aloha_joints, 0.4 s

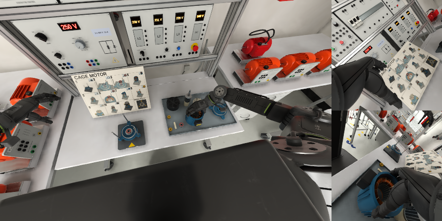R joints 30 64 -58 95 102 -56 -78, 403 -272 104, 0 0 -100, 3 100 0, 81, tips 13 -9 103, 18 96 99, 3 97 102, -11 95 99, -23 88 86. L joints -27 51 40 123 84 -54 -22, 430 380 338, 38 -18 -91, -82 38 -42, 81, tips 13 10 103, 18 -89 104, 3 -90 105, -11 -90 102, -24 -88 86. Torso joints 795. Base. Camera 120 -15 719, 49 -10 -87, -20 -98 0
[-0.463, 0.897, 0.691, 2.147, 1.469, -0.947, -0.381, 1.00, 0.013, 0.010, 0.103, 0.018, -0.089, 0.104, 0.003, -0.090, 0.105, -0.011, -0.090, 0.102, -0.024, -0.088, 0.086, 0.525, 1.113, -1.004, 1.662, 1.783, -0.969, -1.354, 1.00, 0.013, -0.009, 0.103, 0.018, 0.096, 0.099, 0.003, 0.097, 0.102, -0.011, 0.095, 0.099, -0.023, 0.088, 0.086, 0.795, 0.000, 0.000, 0.000]

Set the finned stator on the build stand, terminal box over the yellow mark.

[-0.466, 0.893, 0.694, 2.147, 1.471, -0.948, -0.386, 1.00, 0.013, 0.010, 0.103, 0.018, -0.089, 0.104, 0.003, -0.089, 0.105, -0.011, -0.090, 0.102, -0.024, -0.088, 0.086, 0.544, 1.152, -0.988, 1.724, 1.790, -0.989, -1.310, 0.98, 0.008, 0.027, 0.103, 0.017, 0.077, 0.105, 0.004, 0.078, 0.104, -0.008, 0.083, 0.102, -0.024, 0.089, 0.085, 0.796, 0.000, 0.000, 0.000]
